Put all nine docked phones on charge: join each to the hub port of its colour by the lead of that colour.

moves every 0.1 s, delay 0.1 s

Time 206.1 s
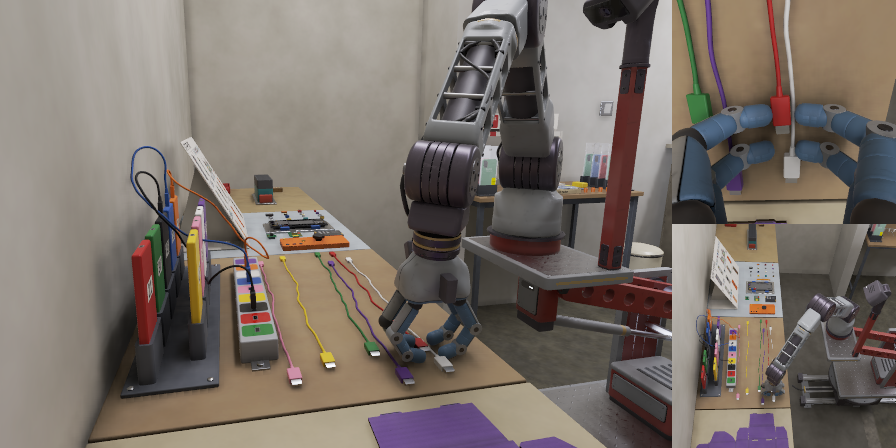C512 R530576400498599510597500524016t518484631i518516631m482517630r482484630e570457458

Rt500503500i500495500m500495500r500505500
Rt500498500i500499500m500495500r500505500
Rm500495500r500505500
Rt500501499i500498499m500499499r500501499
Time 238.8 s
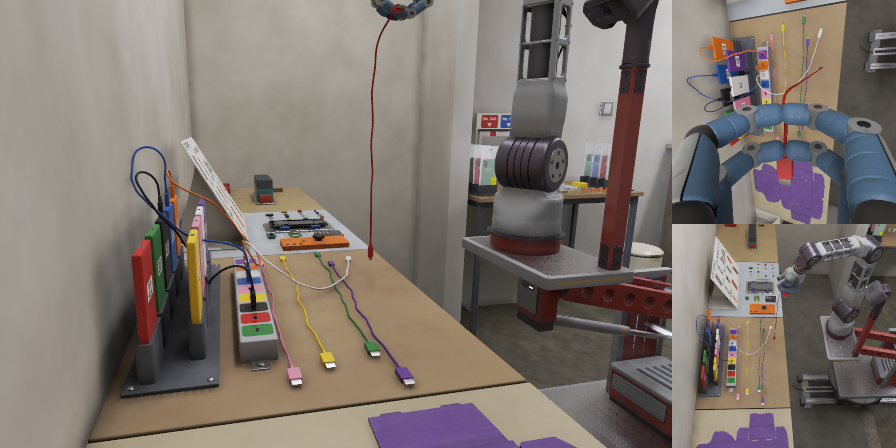C512 R523454473464593503592534521000t519494632i518505633m482508631r482493631e614417531

hold
hold
hold
hold
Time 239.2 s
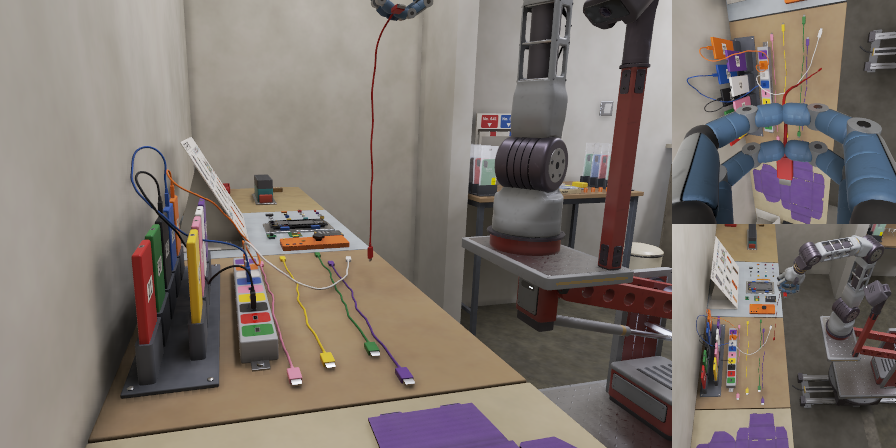C512 R523454473464593503592534521000t519494632i518505633m482508631r482493631e614417531

hold
hold
hold
hold
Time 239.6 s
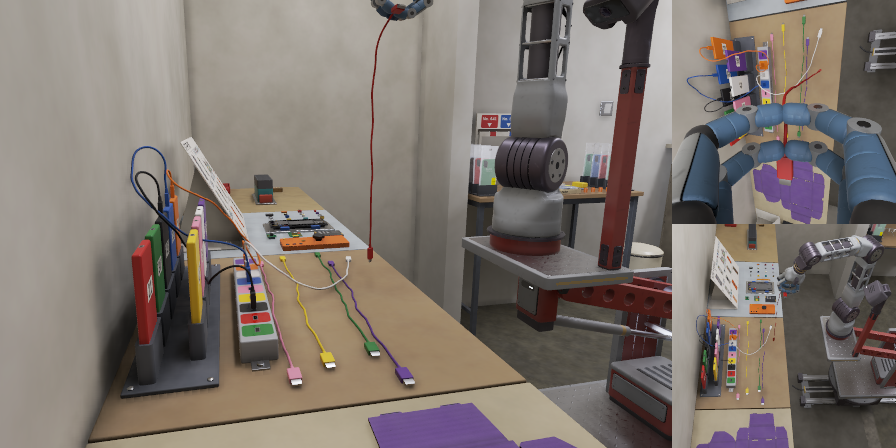C512 R523454473464593503592534521000t519494632i518505633m482508631r482493631e614417531

hold
hold
hold
hold
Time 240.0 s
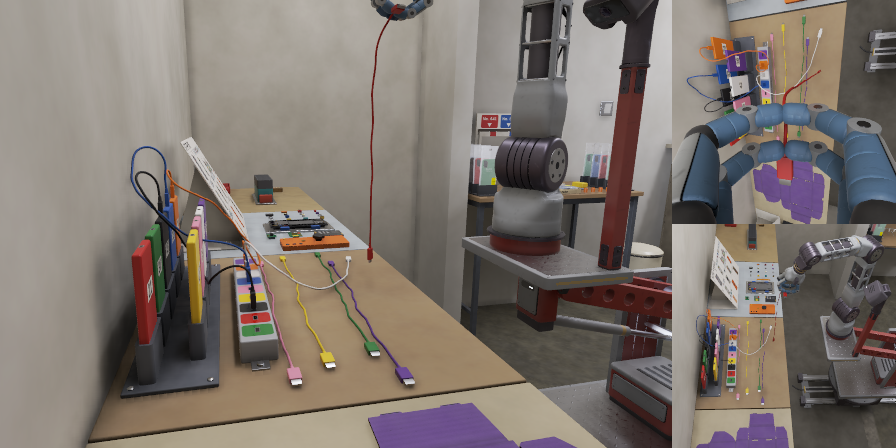C512 R523454473464593503592534521000t519494632i518505633m482508631r482493631e614417531

hold
hold
hold
hold
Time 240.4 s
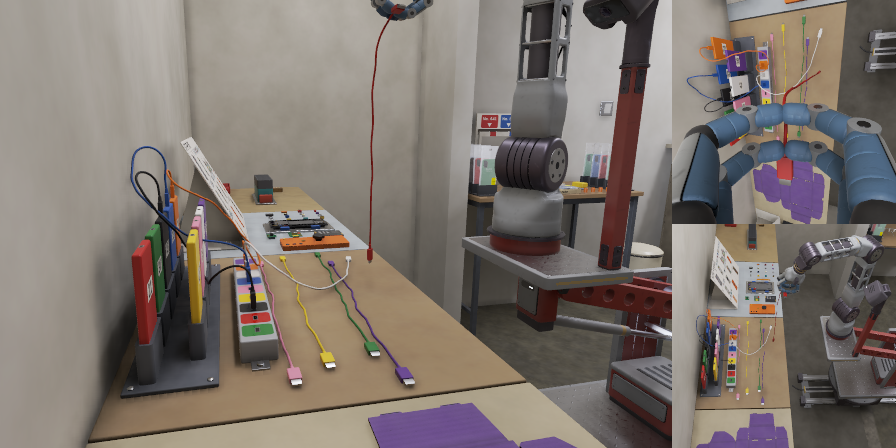C512 R523454473464593503592534521000t519494632i518505633m482508631r482493631e614417531

hold
hold
hold
hold
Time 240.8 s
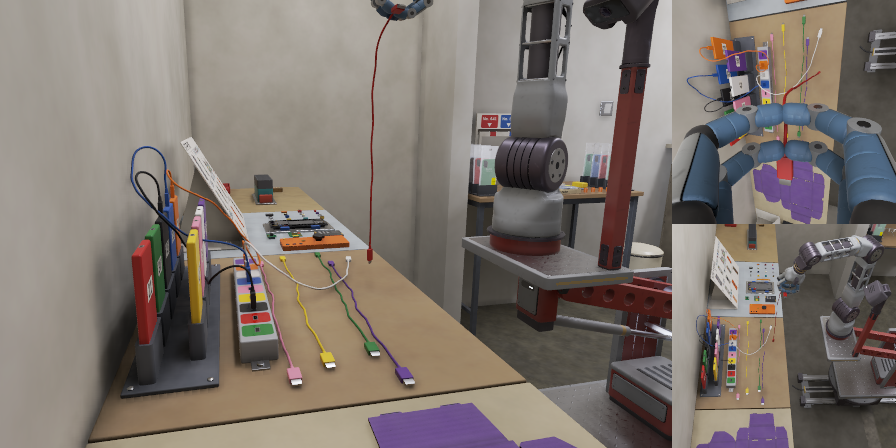C512 R523454473464593503592534521000t519494632i518505633m482508631r482493631e614417531

hold
hold
R501507496
R503516491
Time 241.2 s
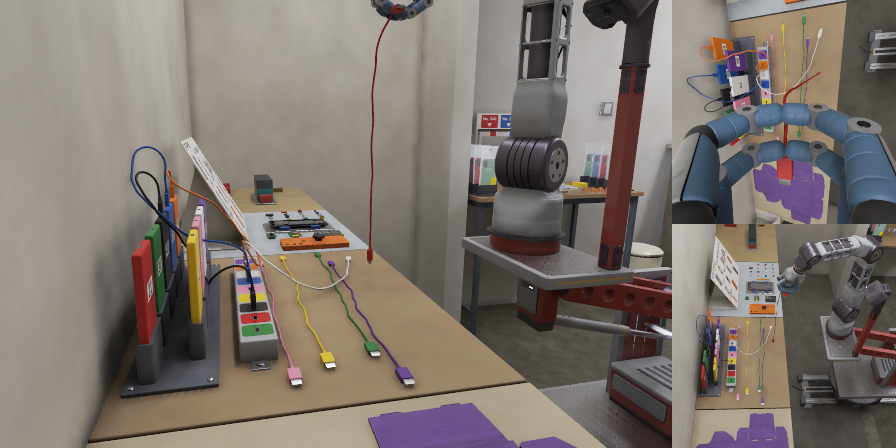C512 R523455473464593503592534521000t519494632i518505633m482508631r482493631e614417531

R505529482
R507539472
R510546459500499500500
R512548451
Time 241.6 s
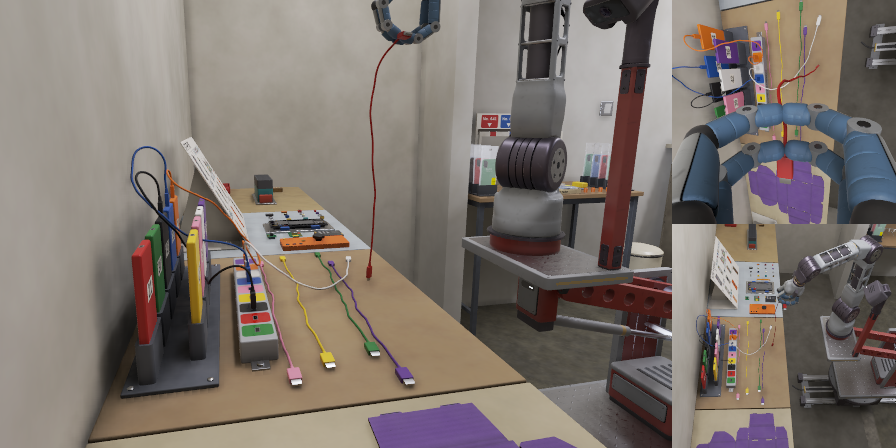C512 R526470461464593503591534522000t519494632i518505633m482508631r482493631e611417529

R512547447
R512545445
R511543443
R510543442
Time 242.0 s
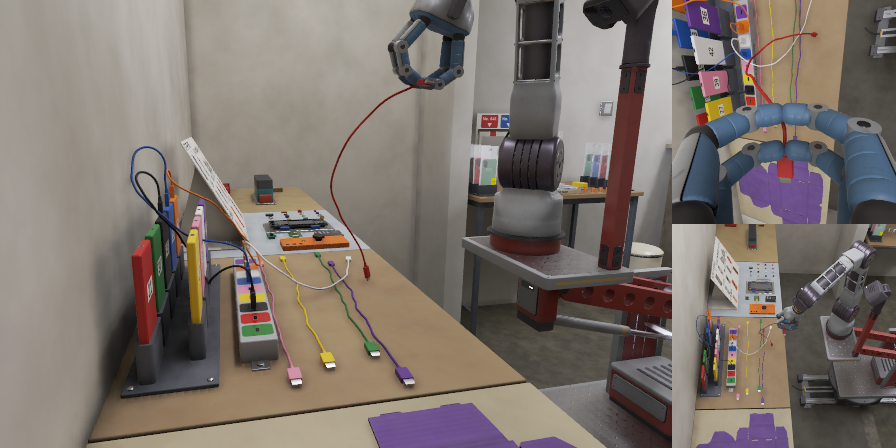C512 R531488440464593503591534522000t519494632i518505633m482508631r482493631e605418519

R509542442
R508541441
R506540440
R504541441
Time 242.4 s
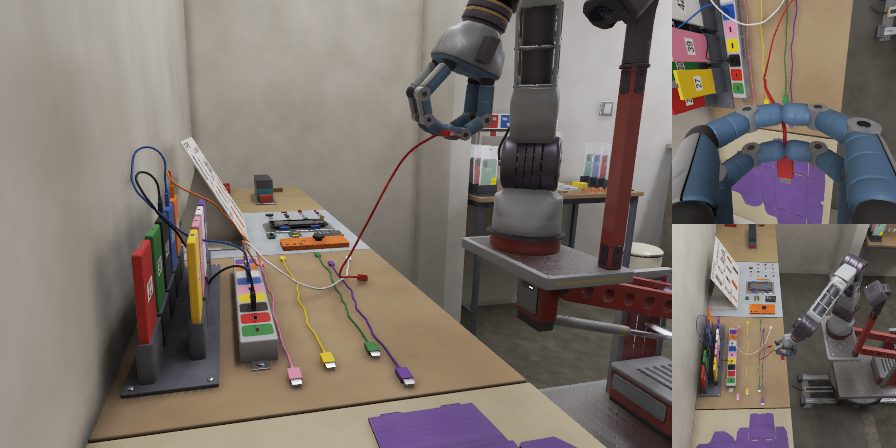C512 R535508412465593504592534522000t519494632i518505633m482508631r482493631e595425492

R500541441500499502500
R497541440502497504500
R492541441507493508500
R484541445512488513500
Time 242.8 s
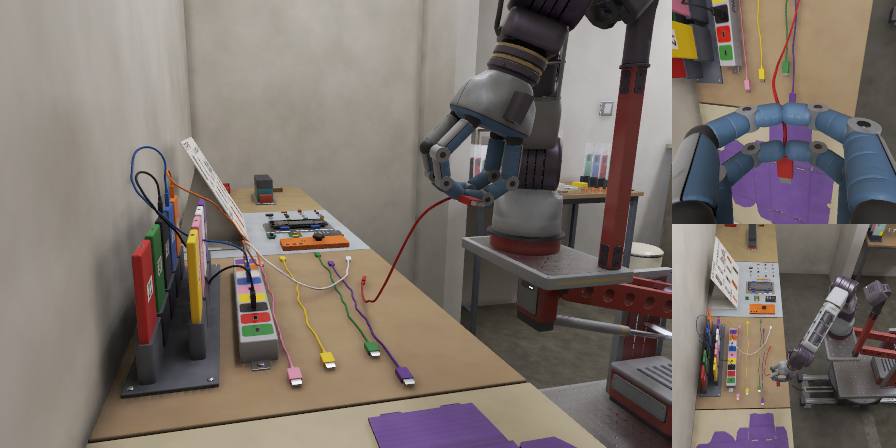C512 R534525386459591507588538528000t519494632i518505633m482508631r482493631e590441467

R473539457518482521500
R463533471524477527500
R456524491527475530500
R451516510528474532500
